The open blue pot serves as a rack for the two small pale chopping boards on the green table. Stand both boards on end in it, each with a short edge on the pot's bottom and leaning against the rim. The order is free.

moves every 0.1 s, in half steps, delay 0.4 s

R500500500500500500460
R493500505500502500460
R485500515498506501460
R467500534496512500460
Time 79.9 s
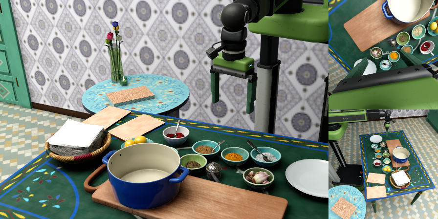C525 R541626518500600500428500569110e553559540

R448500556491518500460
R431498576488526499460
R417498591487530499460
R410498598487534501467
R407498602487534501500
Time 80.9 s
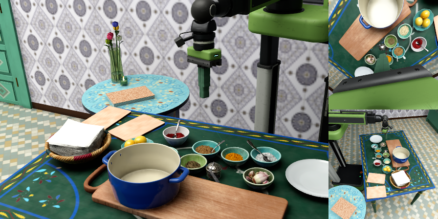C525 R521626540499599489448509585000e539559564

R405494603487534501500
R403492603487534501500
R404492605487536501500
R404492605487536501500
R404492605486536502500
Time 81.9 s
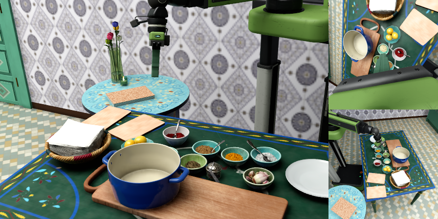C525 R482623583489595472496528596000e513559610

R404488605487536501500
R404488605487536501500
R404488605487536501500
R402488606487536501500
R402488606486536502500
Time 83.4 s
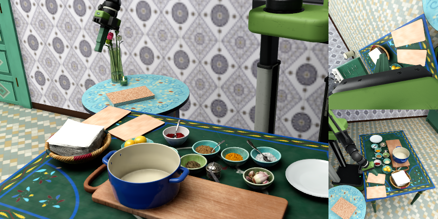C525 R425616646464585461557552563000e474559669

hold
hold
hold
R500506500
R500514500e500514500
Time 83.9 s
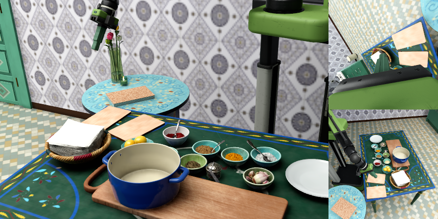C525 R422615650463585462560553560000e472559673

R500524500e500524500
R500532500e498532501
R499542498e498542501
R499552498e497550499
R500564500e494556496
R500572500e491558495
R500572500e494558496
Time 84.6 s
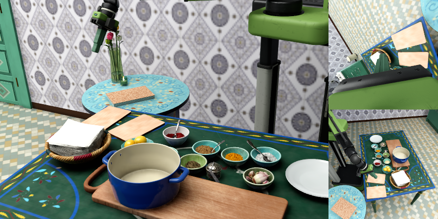C525 R422619650462584462560553560000e472562672

R500570500e494558496
R500566500e497558499
R500568500e497558499
R500566500e497558499
R500566500e497558499
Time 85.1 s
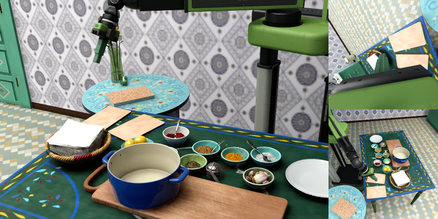C525 R422632650463585463560552561000e471576672

R500566500e497558499
R500568500e497558499
R500568500e497558499
R500568500e497558499
R500568500e497558499
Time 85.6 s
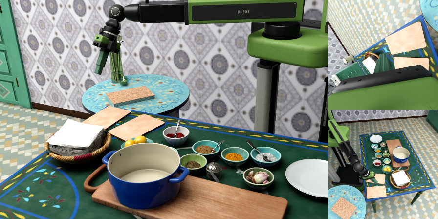C525 R422644650463585463560552561000e471588672

R500568500e497558499
R500566500e497558499
R500566500e498558501
R500564500e498558501
R500566500e497558499
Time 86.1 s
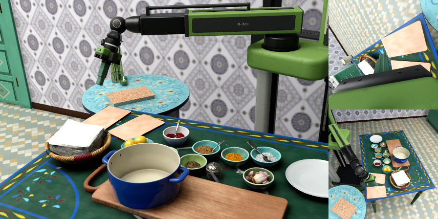C525 R422656650464586463560552561000e471598672

R500568500e497558499
R500568500e497558499
R499568498e497558497
R499568498e497558499
R500566500e497558499
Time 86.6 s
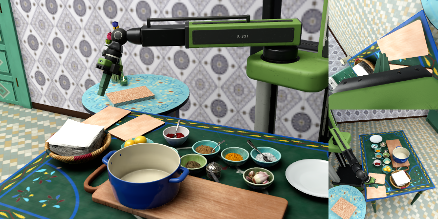C525 R422668650463585463560552561000e471611672

R500566500e498558501
R498562501e501558502
R498556501e504558505
R500546500e504550505
R500532500e503536503
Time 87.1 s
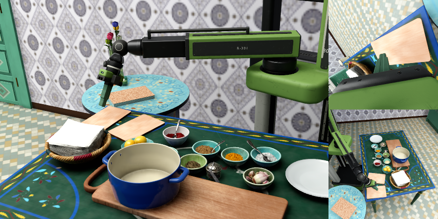C525 R422681649464586463560552561000e471623672

R500518500e501520502
hold
hold
hold
R499502498502500499500
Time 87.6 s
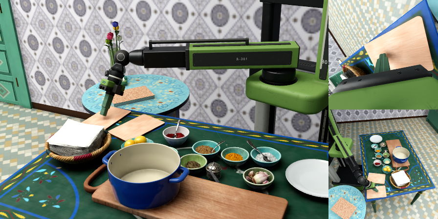C525 R422691650462585462560553560000e472634672

R499504498503498497500
R498508496505498496500
R498510496507500495500
R501510502506500493500
R507510510506500493500
R514506527
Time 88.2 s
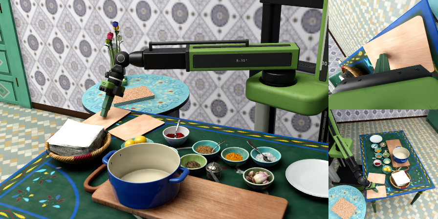C525 R422692649463585462560553560000e472635672

R520506541
R523506553
R527506558
R530506563
R531506565
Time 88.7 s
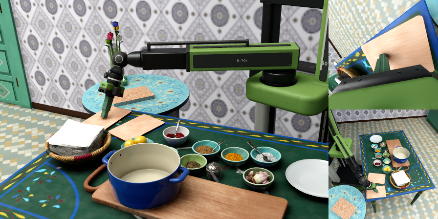C525 R423694651466587465561548562000e470635671

R530504563
R526504560
R522500551500500500500
R518494542495500504500
R518482536490500511500
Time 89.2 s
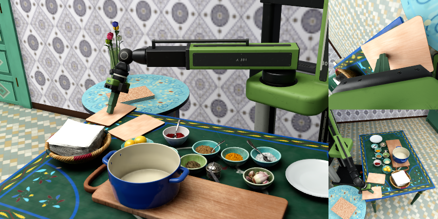C525 R428694662466587465561549562000e475635681

R521466537482500519500
R527450547474500525500
R532438558469500529540
R536426567466500532540
R539418570465500535540
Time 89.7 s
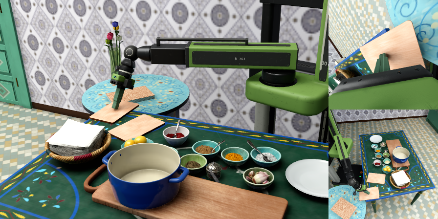C525 R433693672464586463560551561000e481635691

R539414570465500535540
R539412570467500534530
R538414566468502531500
R535418559471500528500
R527434547477500523500
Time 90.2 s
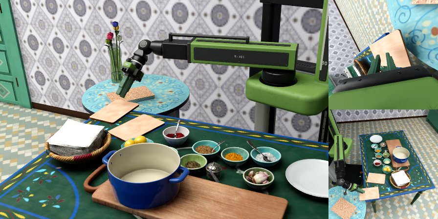C525 R440681684449568447547574548028e497635709

R519452533483500516500
R510472518
hold
R501494502
hold
